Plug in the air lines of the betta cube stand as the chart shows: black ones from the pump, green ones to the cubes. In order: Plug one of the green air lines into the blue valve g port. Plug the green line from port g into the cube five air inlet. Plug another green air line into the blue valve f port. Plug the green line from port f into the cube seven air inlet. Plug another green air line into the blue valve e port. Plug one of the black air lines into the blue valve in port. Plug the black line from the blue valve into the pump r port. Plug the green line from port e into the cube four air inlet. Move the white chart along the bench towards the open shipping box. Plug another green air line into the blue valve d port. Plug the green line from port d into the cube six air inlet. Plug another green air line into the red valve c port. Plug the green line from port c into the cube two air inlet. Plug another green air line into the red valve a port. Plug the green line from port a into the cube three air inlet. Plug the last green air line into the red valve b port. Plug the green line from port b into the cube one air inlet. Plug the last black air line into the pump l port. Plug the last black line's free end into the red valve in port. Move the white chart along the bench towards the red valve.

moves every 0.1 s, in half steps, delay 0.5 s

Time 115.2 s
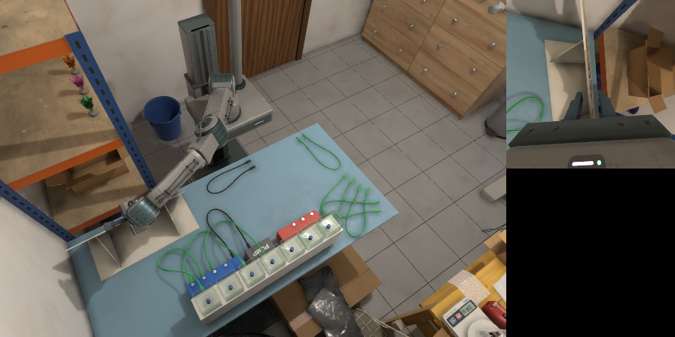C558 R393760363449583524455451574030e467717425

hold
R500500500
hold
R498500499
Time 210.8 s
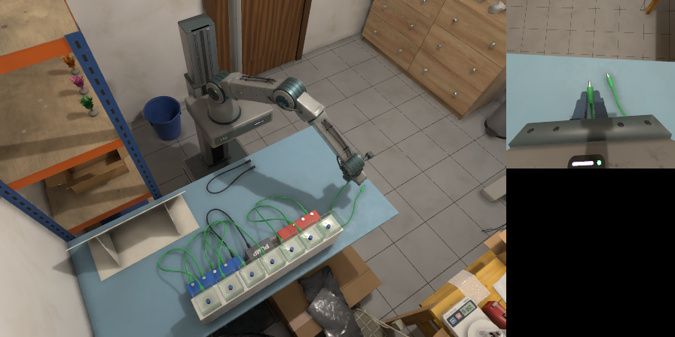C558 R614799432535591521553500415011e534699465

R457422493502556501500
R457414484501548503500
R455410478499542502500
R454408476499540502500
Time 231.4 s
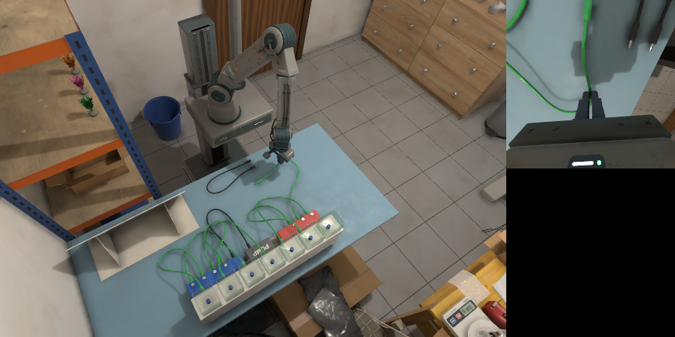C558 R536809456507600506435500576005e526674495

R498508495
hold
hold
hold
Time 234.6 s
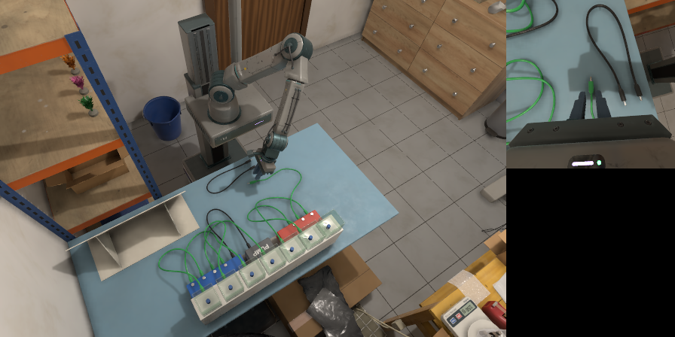C558 R505804433463592488468500595018e546692503

hold
hold
R499516502501502498500
R497532501502504496500
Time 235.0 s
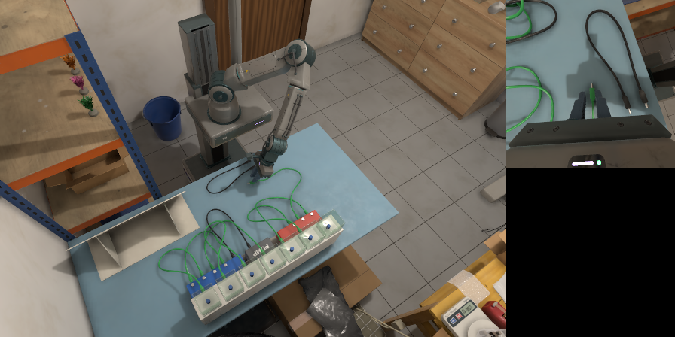C558 R504807433461591487469500595018e547694502

R496540500502504496500
R496538500500502496500
R497530501499502497500
R499520502
hold
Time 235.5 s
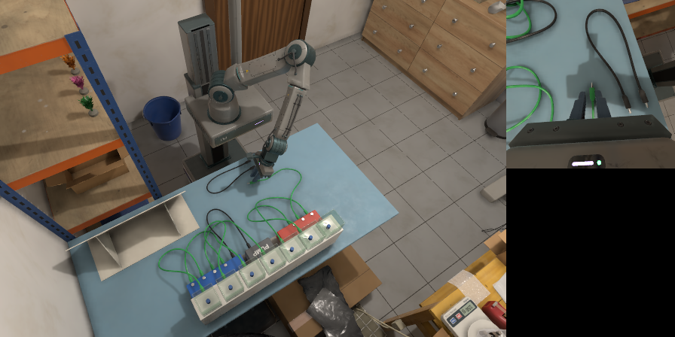C558 R504809434462592488470500595018e547695500

R502504501
hold
hold
R502504501500500500482
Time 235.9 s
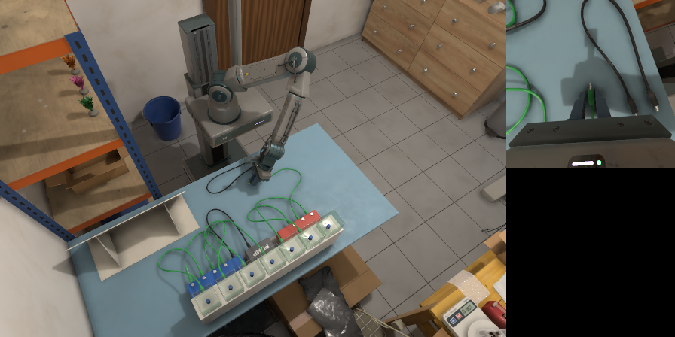C558 R503816433464592489471500596018e548697495

R502502501
hold
hold
hold
hold
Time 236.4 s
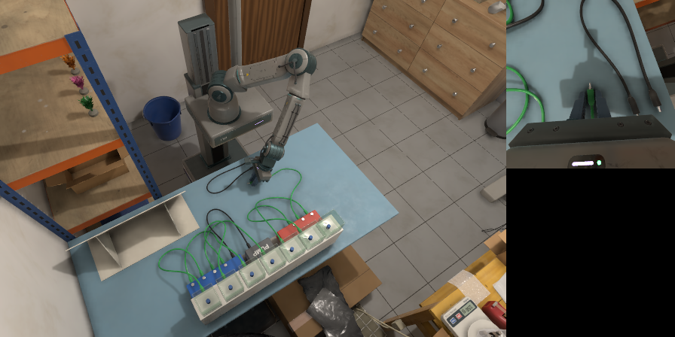C558 R503817434463592489472500596018e548698495

hold
hold
R499502497
hold
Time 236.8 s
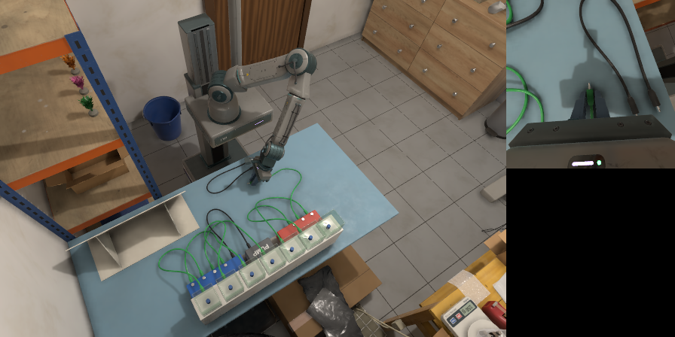C558 R503817434463592489471500596011e548698495

hold
R499492497
R502476496500498500500
R509452491500490500500
R519432485500482500500
R531416473500468500500e476456546
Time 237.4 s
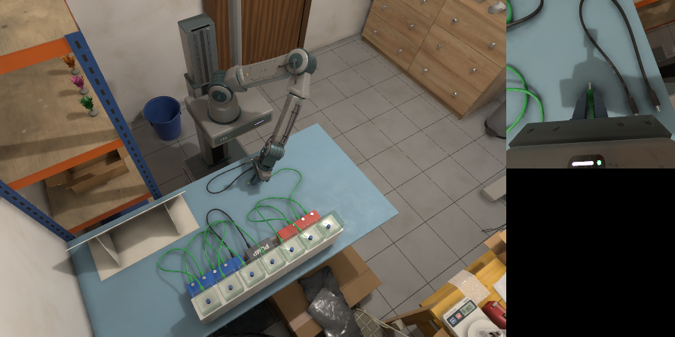C558 R503817434463592489472500596011e548698495

R544408464500456500500
R555412455500448500500
R558422453499444502500
R560446449499440502500
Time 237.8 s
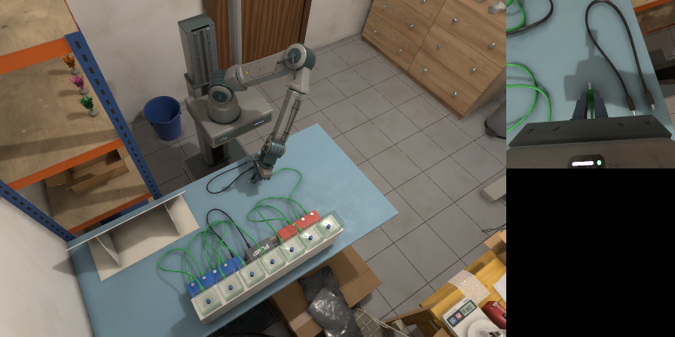C558 R505808432465593486465500594011e545692500

R563468448500436500500
R565486447500434500500
R567496448500432500500
R568500451500432500500
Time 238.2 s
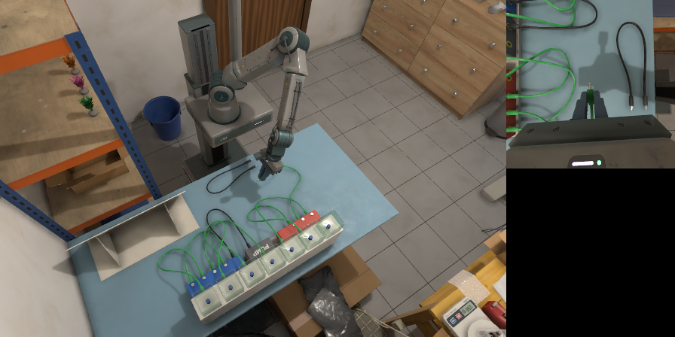C558 R515790423471593475434500575011e537682507

R567500448499432497500
R567500448499432497500
R569500449499432497500
R574506449498434499500
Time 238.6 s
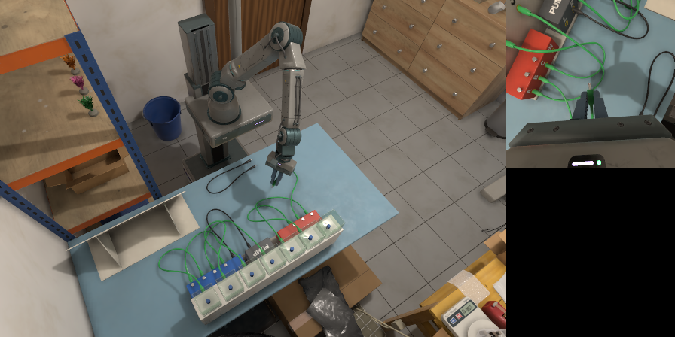C558 R529785412485592465407499536011e530676501

R575512445496438498500
R573518442495448496500
R564520442495462496500
R548518446497478496500
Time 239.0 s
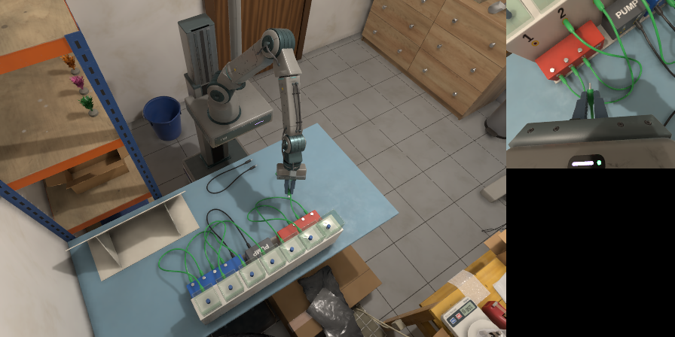C558 R543786401504592462401499487011e521673487

R535516455
R523512467
R515510478500500500500
R507504490
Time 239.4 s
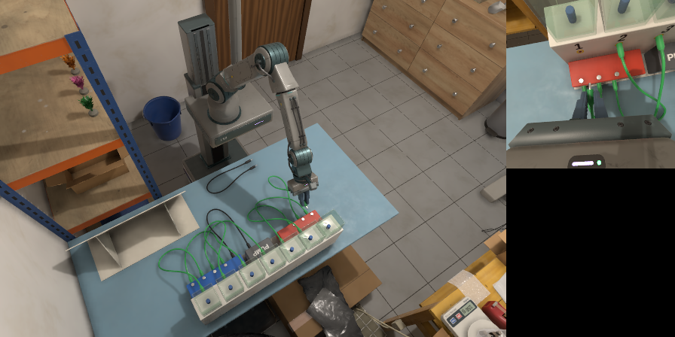C558 R558789389520591464413499451011e517679471

hold
hold
R498500499
hold
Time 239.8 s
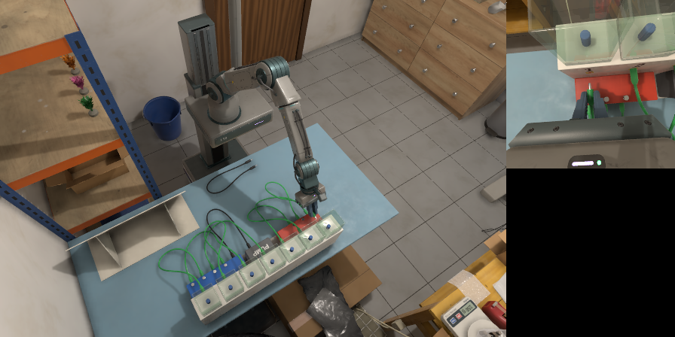C558 R564791382522591464415500448011e519685465

R500500500
hold
R503500495
R504500487
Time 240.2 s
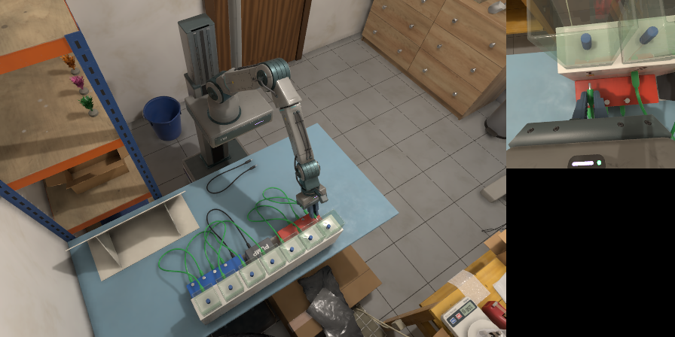C558 R564791381522591464415500448011e519685464

R506500483
R508500484
R510500485
R510500485
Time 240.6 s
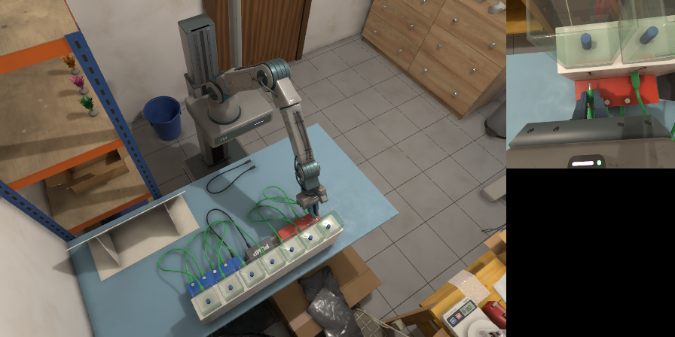C558 R565791381522591464415500448011e520685464

R510498483
R511498481
R511498481
R510500483
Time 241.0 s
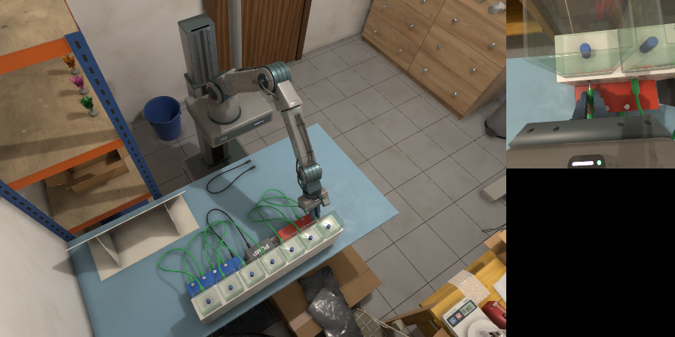C558 R566792377521591464415500448011e521688462

hold
R504500495
R501500498
R499500502
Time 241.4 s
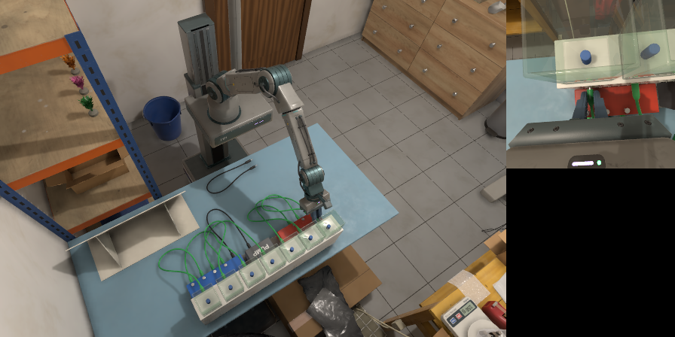C558 R567792375521591465415500448011e521690461

hold
R499498502
hold
hold
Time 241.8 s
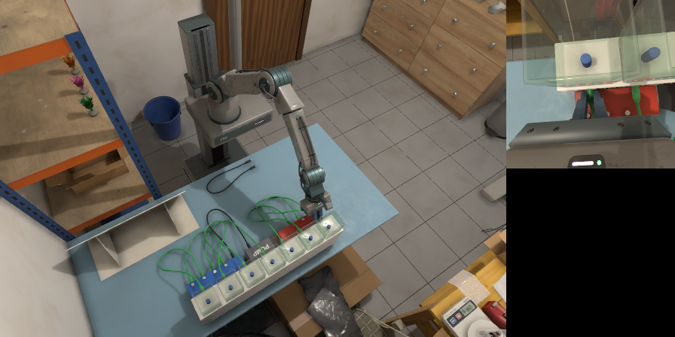C558 R567792375521591465415500448011e521690461

R502500501500500500510
R503500499500500500509
hold
hold
hold
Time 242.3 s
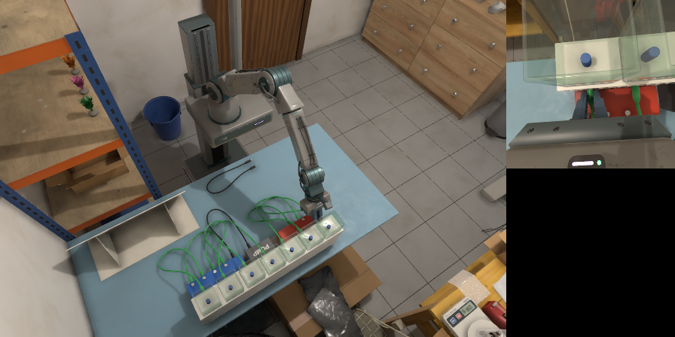C558 R567792375522591464415500448011e521689461

hold
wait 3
R498500499
hold
hold
